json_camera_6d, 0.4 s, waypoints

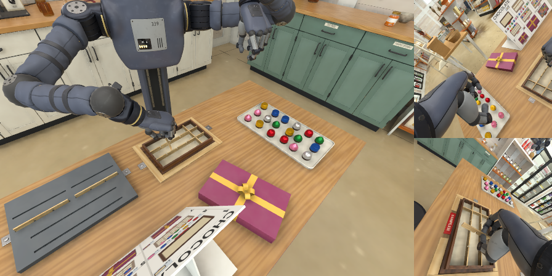R -136 -2 639, 4 65 75, 92 -32 23, 0, tips 18 38 106, 20 53 107, 7 43 67, -10 41 60, -21 40 54. L 117 -246 592, -4 69 72, -33 -69 64, 22, tips 16 -21 106, 17 -73 108, 6 -44 74, -10 -40 66, -22 -39 60. Base. Camera 515, 4 -69 -72
{"right": {"position": [-0.136, -0.002, 0.639], "rotation": [-0.393, -0.683, 0.615, 0.919, -0.324, 0.227], "gripper": 0.000, "thumb": [0.018, 0.038, 0.106], "index": [0.020, 0.053, 0.107], "middle": [0.007, 0.043, 0.067], "ring": [-0.010, 0.041, 0.060], "little": [-0.021, 0.040, 0.054]}, "left": {"position": [0.117, -0.246, 0.592], "rotation": [-0.944, 0.208, -0.257, -0.327, -0.692, 0.643], "gripper": 0.022, "thumb": [0.016, -0.021, 0.106], "index": [0.017, -0.073, 0.108], "middle": [0.006, -0.044, 0.074], "ring": [-0.010, -0.040, 0.066], "little": [-0.022, -0.039, 0.060]}, "base": [0.000, 0.000, 0.000]}

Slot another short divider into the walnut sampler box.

{"right": {"position": [-0.085, -0.012, 0.682], "rotation": [-0.581, -0.605, 0.545, 0.812, -0.474, 0.340], "gripper": 0.000, "thumb": [0.018, 0.039, 0.105], "index": [0.020, 0.051, 0.106], "middle": [0.007, 0.043, 0.067], "ring": [-0.010, 0.041, 0.059], "little": [-0.021, 0.040, 0.054]}, "left": {"position": [0.117, -0.246, 0.592], "rotation": [-0.944, 0.207, -0.257, -0.327, -0.692, 0.644], "gripper": 0.023, "thumb": [0.016, -0.021, 0.106], "index": [0.017, -0.073, 0.107], "middle": [0.006, -0.044, 0.074], "ring": [-0.010, -0.040, 0.066], "little": [-0.021, -0.039, 0.060]}, "base": [0.000, 0.000, 0.000]}
